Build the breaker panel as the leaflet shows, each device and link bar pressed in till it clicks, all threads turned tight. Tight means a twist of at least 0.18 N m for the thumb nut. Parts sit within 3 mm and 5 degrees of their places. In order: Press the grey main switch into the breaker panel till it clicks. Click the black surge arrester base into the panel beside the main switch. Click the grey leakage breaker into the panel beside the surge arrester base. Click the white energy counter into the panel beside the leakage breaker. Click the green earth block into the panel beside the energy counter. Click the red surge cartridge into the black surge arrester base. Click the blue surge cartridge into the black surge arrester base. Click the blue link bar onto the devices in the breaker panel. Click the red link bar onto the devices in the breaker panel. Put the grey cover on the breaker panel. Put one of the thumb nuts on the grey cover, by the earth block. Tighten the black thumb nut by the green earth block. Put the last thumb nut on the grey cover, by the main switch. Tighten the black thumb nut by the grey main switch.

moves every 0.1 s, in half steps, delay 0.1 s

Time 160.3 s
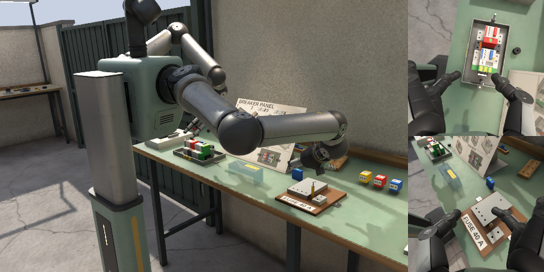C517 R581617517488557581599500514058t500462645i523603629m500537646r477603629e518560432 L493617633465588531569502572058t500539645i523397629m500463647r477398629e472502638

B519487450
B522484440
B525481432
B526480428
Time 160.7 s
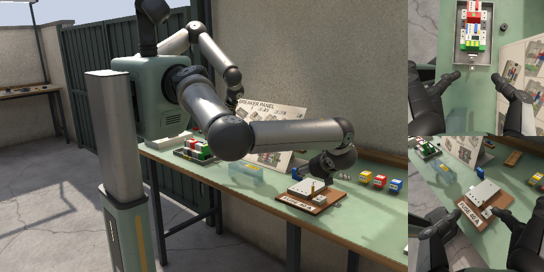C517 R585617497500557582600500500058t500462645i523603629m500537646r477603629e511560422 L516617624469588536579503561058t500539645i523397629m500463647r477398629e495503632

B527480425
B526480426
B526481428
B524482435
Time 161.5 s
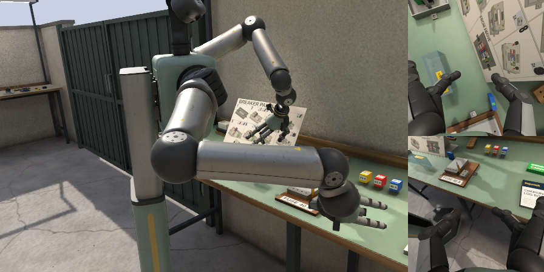C517 R581617440532557576592500461058t500462645i523603629m500537646r477603629e483560401 L567617585486588545597503525058t500539645i523397629m500463647r477398629e551502601

B503498491
hold
hold
hold
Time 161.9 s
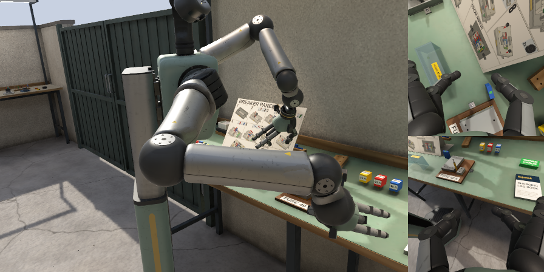C517 R579617435535557574590500457058t500462645i523603629m500537646r477603629e480560400 L572617580488588546598503521058t500539645i523397629m500463647r477398629e556502597

hold
hold
L502500500500490500500t500503500m500497500
L506502499500480500500t500504500m500496500
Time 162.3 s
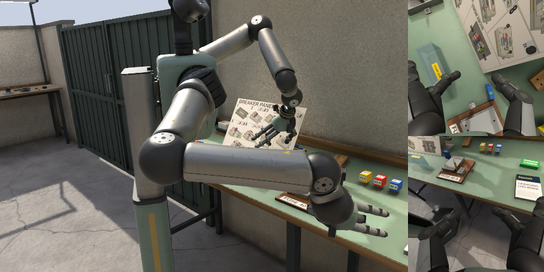C517 R579617435535557574590500457058t500462645i523603629m500537646r477603629e480560400 L571617580488588546598503521058t500539645i523397629m500463647r477398629e556502597

L510504497500472500500
L514504495500466498500
L516504495500462498500
L514504495500462500500e505514490
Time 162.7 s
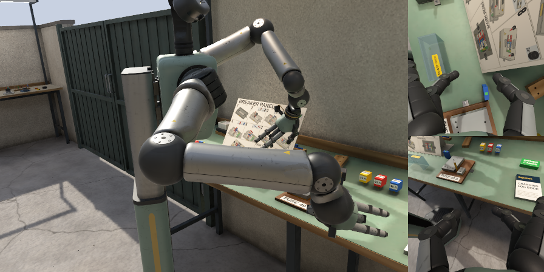C517 R579617435535557574590500457058t500462645i523603629m500537646r477603629e480560400 L574618579479588543592502540065t500542645i523397629m500459647r477398629e558506597

L514504495500462500500e503506484
L513504493500462500500e505512490
L513504493500464500500
L514504495500464500500
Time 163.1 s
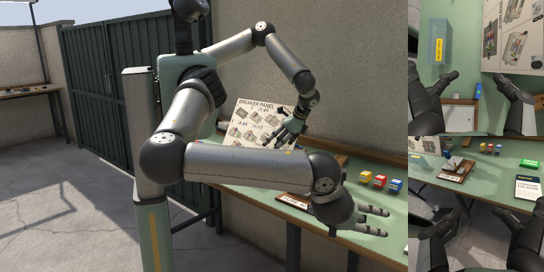C517 R579617435535557574590500457058t500462645i523603629m500537646r477603629e480559400 L577619577468588535576502565066t500542645i523397629m500459647r477398629e559509596

L514504497500462498500
L514506497500464498500
L514504495500464500500
L514504495500462500500e506518501
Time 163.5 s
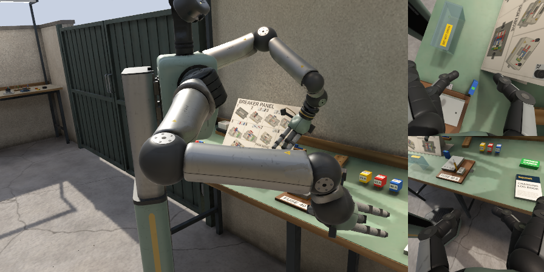C517 R579617435535557574590500457058t500462645i523603629m500537646r477603629e480560400 L581620575460588525556501583066t500542645i523397629m500459647r477398629e561514598

L512504495500462500500e504512502
L512504495500464500500e505516508
L514506497500462500500e507524513
L514506497500462500500
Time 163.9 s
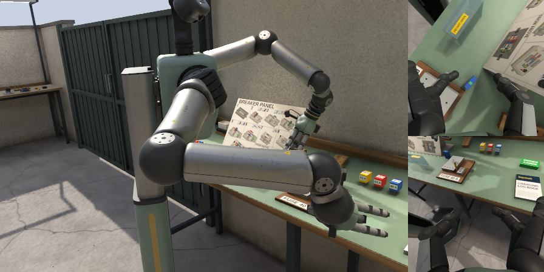C517 R579617435535557574590500457058t500462645i523603629m500537646r477603629e480560400 L584621574454588514530501595066t500542645i523397629m500459647r477398629e562517600

L512506497500462500500
L512506495500462498500
L510508495500464498500
L510508495500464500500
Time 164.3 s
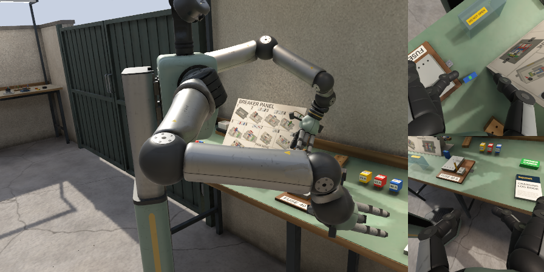C517 R579617435535557574590500457058t500462645i523603629m500537646r477603629e480560400 L587623572452588500502501600066t500542645i523397629m500459647r477398629e563522606

L510510497500464500500
L510512499500462500500
L504512500500462500500
L500514502500464500500
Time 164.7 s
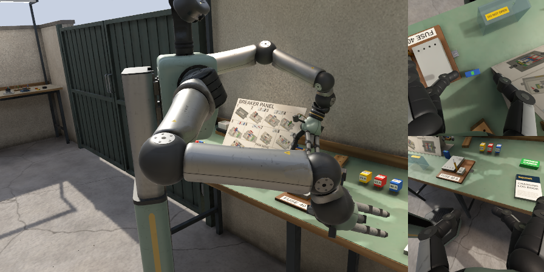C517 R579617435535557574590500457058t500462645i523603629m500537646r477603629e480560400 L590625570453588487474500597066t500542645i523397629m500459647r477398629e563528614

L498516502500464500500
L498514504500466500500
L496510504500476500500
L498506502498484500500
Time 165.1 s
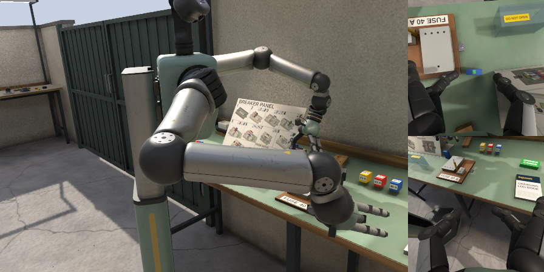C517 R579617435535557574590500457058t500462645i523603629m500537646r477603629e480560400 L591629570458588476449499586066t500542645i523397629m500459647r477398629e562534625

L496504500498492500500
L498500500
hold
hold
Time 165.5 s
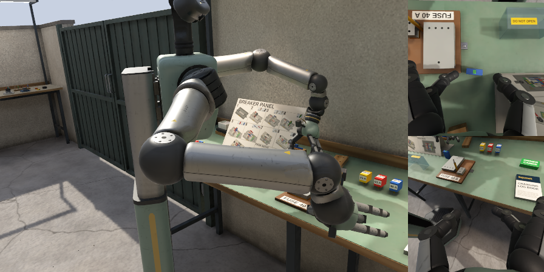C517 R579617435535557574590500457058t500462645i523603629m500537646r477603629e480560400 L591630570460587472443500582066t500542645i523397629m500459647r477398629e561536628

hold
hold
hold
L496500504
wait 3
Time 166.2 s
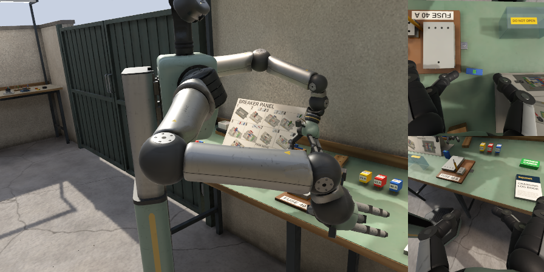C517 R579617435535557574590500457058t500462645i523603629m500537646r477603629e480560400 L591630570460587472443500582066t500542645i523397629m500459647r477398629e561536628

L492520497
L489544493500502498500t500498500m500502500
L491554493t500499500e505526484
L496550496t500490499i500503503m500515498r500501501
L496544500t500499500i500500501m500501500r500500499
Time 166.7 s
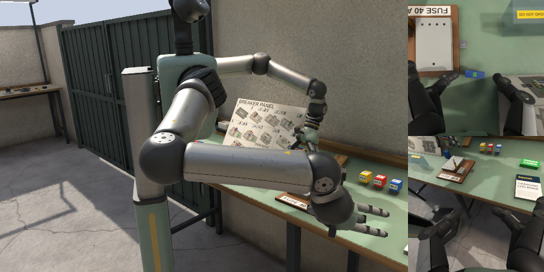C517 R579617435535557574590500457058t500462645i523603629m500537646r477603629e480560400 L589637569460588473444500583064t500542645i523397629m500460647r477398629e561540627

L496532502t500496500m500505500
L496516502t500501500m500496500
Lm500498500r500496496
Li500499499r500496496
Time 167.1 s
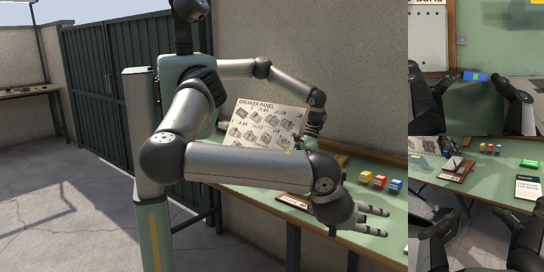C517 R579617435535557574590500457058t500462645i523603629m500537646r477603629e480559400 L589645569460587473444500583055t500538645i523398630m500466647r477401632e562545626

Lt500498500m500502500r500496497
Lt500495500m500506500
Lt500491500m500510500
L498500502t500489500m500510500
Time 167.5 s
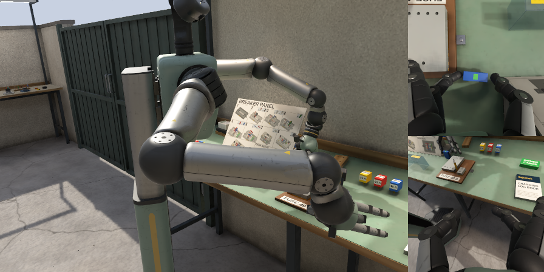C517 R579617435535557574590500457058t500462645i523603629m500537646r477603629e480559400 L589645569460588473444500583052t500536645i523399631m500467646r477398630e562545626

Lt500495499i500499499m500507499r500501500
Lt500484496i500501501m500523493r500503503
L498498500t500472490i500504503m500540481r500506505
Lt500465484i500506505m500549470r500506505
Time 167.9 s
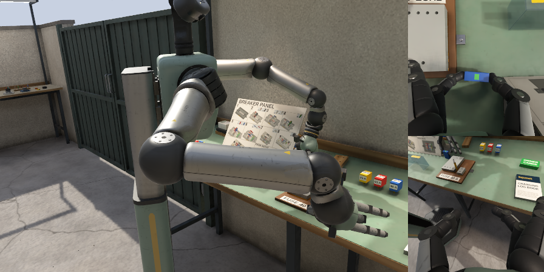C517 R579617435535557574590500457058t500462645i523603629m500537646r477603629e480559400 L589645569460588473444500583039t500530645i523400631m500474646r477399631e562545626

Li500507506m500548472r500507506
Lt500465485i500506505r500506504
Lt500467486i500506504m500547473r500503502
Li500504503m500547474r500503502
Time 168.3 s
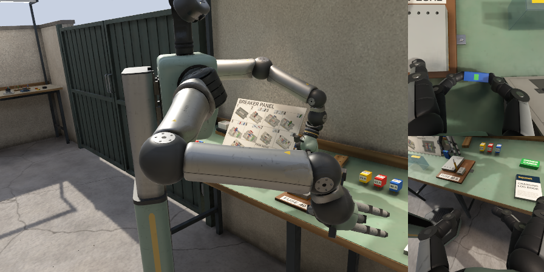C517 R579617435535557574590500457058t500462645i523603629m500537646r477603629e480559400 L589645569460588473444500583037t500528644i523407637m500474646r477409638e562545626

Lt500468487i500503502r500505503
hold
Lm500546475
L496494502t500469487r500504502
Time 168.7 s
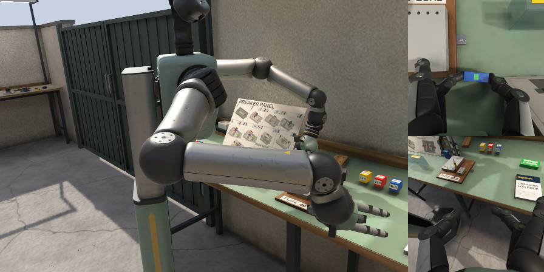C517 R579617435535557574590500457058t500462645i523603629m500537646r477603629e480559400 L589645569460588473444500583037t500529644i523411640m500474646r477413641e562545626

L496472502i500501501r500504502
L496444502i500502501r500504502
L494418505500496500500i500501501r500504502
L487404509500490500500
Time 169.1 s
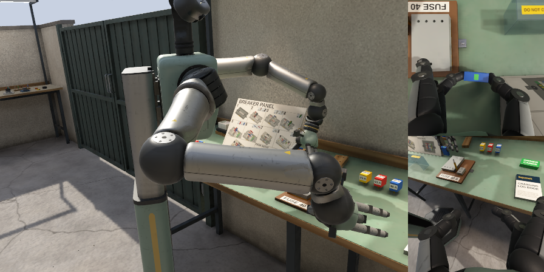C517 R579617435535557574590500457058t500462645i523603629m500537646r477603629e480559400 L589637569460588473443500582037t500529644i523413641m500474646r477417643e561541627

L466414527500480500500
L444434547500470500500i500497498r500502501e443476609
R496496504 L427464565500464500500
L420488569498464502500
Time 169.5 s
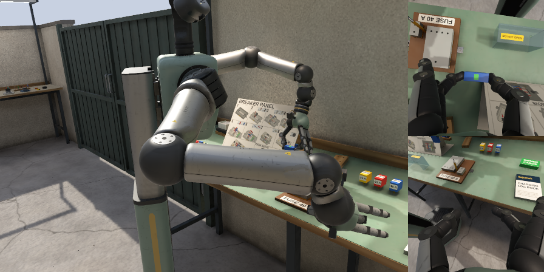C517 R579617435535557574590500457058t500462645i523603629m500537646r477603629e480560400 L581621576467588467430500571037t500529644i523413642m500474646r477420644e553534644

L416498570498466502500
L416500568500466500500
L418500567500466500500
L414500570500464502500e376510577
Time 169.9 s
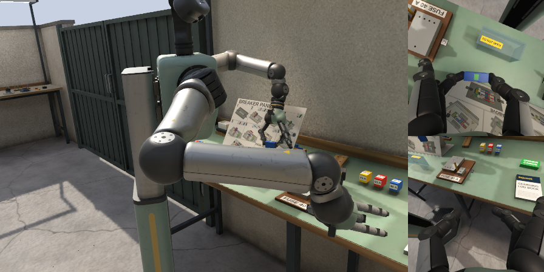C517 R579617435535557574590500457058t500462645i523603629m500537646r477603629e480560400 L563620590477588459413501550037t500529644i523413642m500474646r477420645e531538669

L414500572500466502500e367508568
Re502500500 L416500570498466500500e356512553
L414500570498464500500
L416498570500466500500
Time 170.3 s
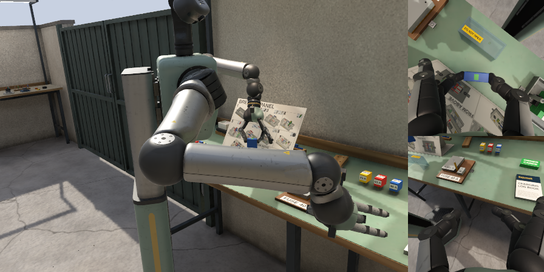C517 R579617435535557574590500457058t500462645i523603629m500537646r477603629e480560400 L545620605489587453403501525037t500529644i523413642m500474646r477420645e501540684

L414502570500466502500
L414500570500464502500
L414500570500464502500
L414498568500466500500
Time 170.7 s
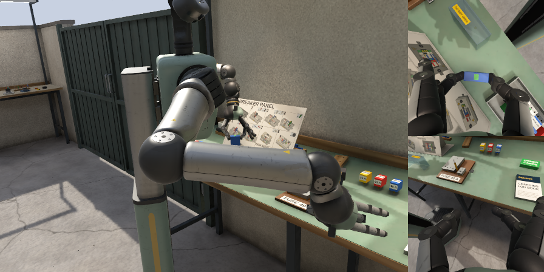C517 R579617435535557574590500457058t500462645i523603629m500537646r477603629e480559400 L527620620501587451400500498037t500529644i523413642m500474646r477420645e465544686

L413500566500466500500
L415500566500464502500e363470426
L414500570500464502500e376440418
L414500570500466502500e394446415
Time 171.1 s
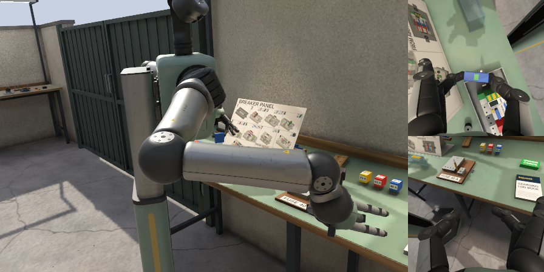C517 R579617436535557574590500457058t500462645i523603629m500537646r477603629e480559400 L509620634514587453404500472037t500529644i523413642m500474646r477420645e430544672

L416500568500464500500
L416500568500464500500
L419500563500466500500
L427502557500470502500
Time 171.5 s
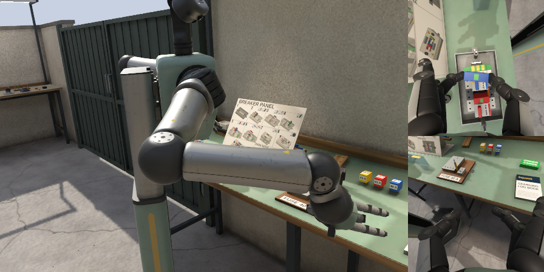C517 R579617435535557574590500457058t500462645i523603629m500537646r477603629e480560400 L491620649526587458415500447037t500529644i523413642m500474646r477420645e410535653

L447508541500478502500
L470514527500484500500e486508475
L489510513
hold
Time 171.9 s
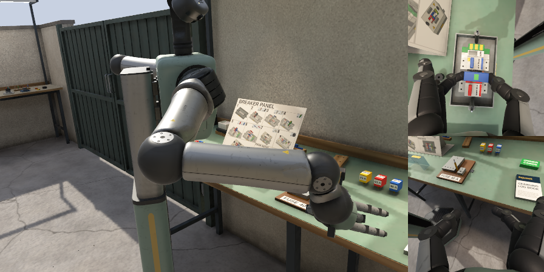C517 R578617435535557574590500457058t500462645i523603629m500537646r477603629e480559400 L482622656532587462424500435037t500529644i523413642m500474646r477420645e403533642

L500500500500500502500
hold
hold
hold
hold
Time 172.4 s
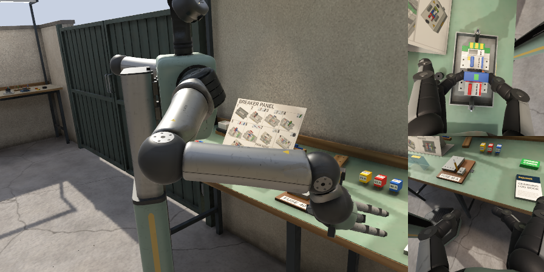C517 R579617435535557574590500457058t500462645i523603629m500537646r477603629e480559400 L481622657532587463424500435037t500529644i523413642m500474646r477420645e403533642

hold
L504500500
hold
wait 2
L506514497502500498500
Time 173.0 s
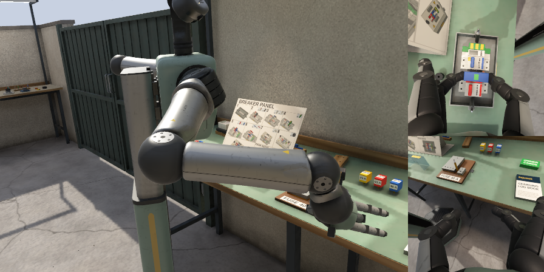C517 R579617435535557574590500457058t500462645i523603629m500537646r477603629e480559400 L482622657532587463424500435037t500529644i523413642m500474646r477420645e403533642

L511526493
L509528493
L504524500
L500514502
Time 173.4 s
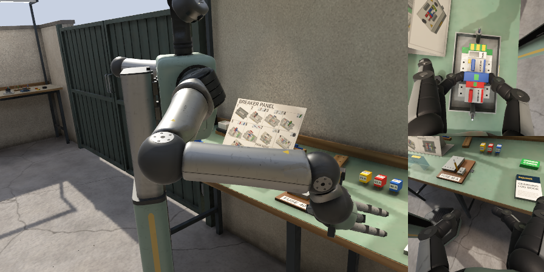C517 R579617435535557574590500457058t500462645i523603629m500537646r477603629e480559400 L484627655532587463424501435037t500529644i523413642m500474646r477420645e403536643

hold
Lt500468487m500547475r500501500
hold
hold
L502502500
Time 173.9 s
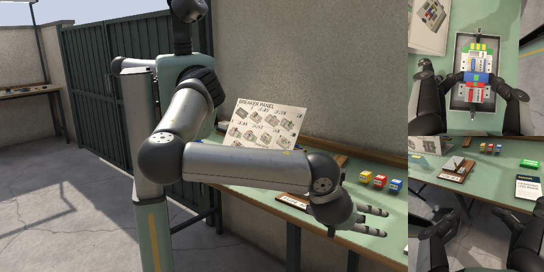C517 R578617435535557574590500457058t500462645i523603629m500537646r477603629e480559400 L483627656533587464424501435037t500528644i523413642m500474646r477421645e403536643

L502494500
L502486500
L500482502
hold
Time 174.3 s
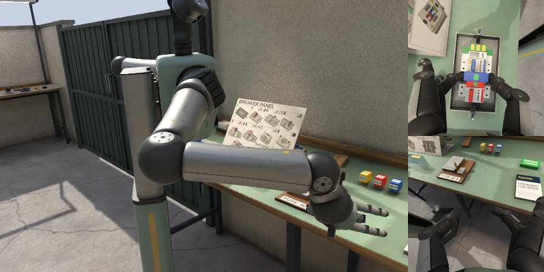C517 R579617435535557574590500457058t500462645i523603629m500537646r477603629e480560400 L484625655532587464424501435037t500528644i523413642m500474646r477422645e403535643

L500496500
L500498500
Lt500469487m500546475r500501500
hold
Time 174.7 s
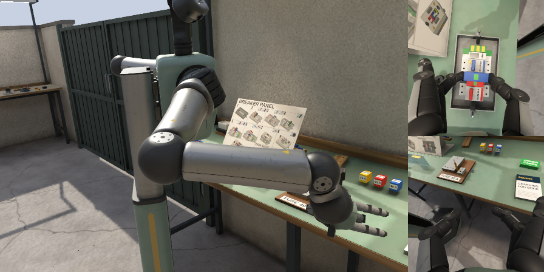C517 R579617435535557574590500457058t500462645i523603629m500537646r477603629e480559400 L484624655532587464424501435037t500528644i523413642m500474646r477422645e403534643

hold
L498508502
L496518502500502500500
L496522502e498514504
L498518502
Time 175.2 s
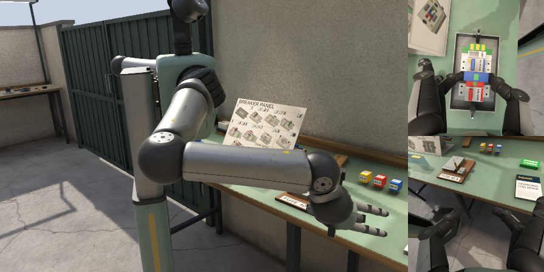C517 R579617435535557574590500457058t500462645i523603629m500537646r477603629e480559400 L483626656532587463424501435037t500528644i523413642m500474646r477423645e403535643

L500510502
hold
hold
hold
hold
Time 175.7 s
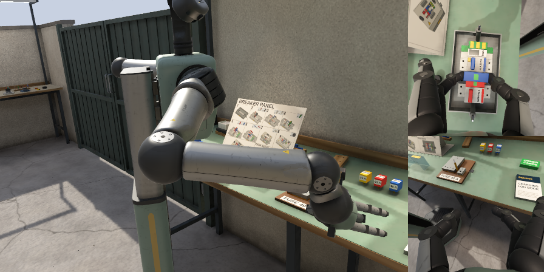C517 R579617435535557574590500457058t500462645i523603629m500537646r477603629e480559400 L483628656532587463424501435037t500528644i523413642m500474646r477423645e404536644

L500512500502500498500e504490502
L500526500e509480509
L500528500e509480513
L500522502e511490513
L502516502e507488511
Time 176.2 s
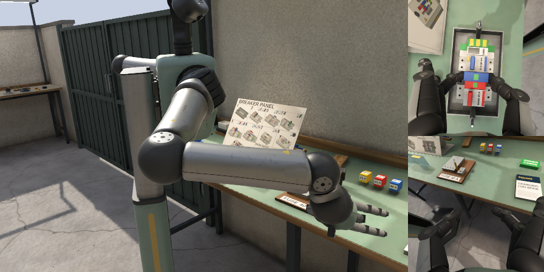C517 R579617435535557574590500457058t500462645i523603629m500537646r477603629e480560400 L483633656533587464424502435037t500528644i523413642m500474646r477423645e405533645

L500514500e507490509
L500508500e505494506
hold
hold
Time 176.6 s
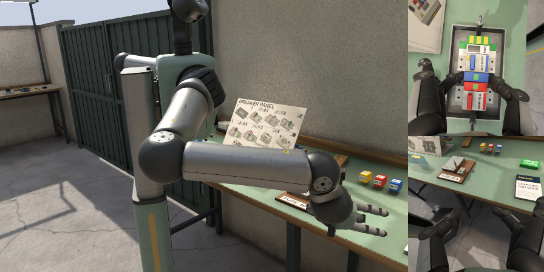C517 R579617435535557574590500457058t500462645i523603629m500537646r477603629e480559400 L483635656533587464424502435037t500528644i523413642m500474646r477423645e406532648

hold
hold
L500508502e505496506
L500514502e509492511
L500518502e511492513
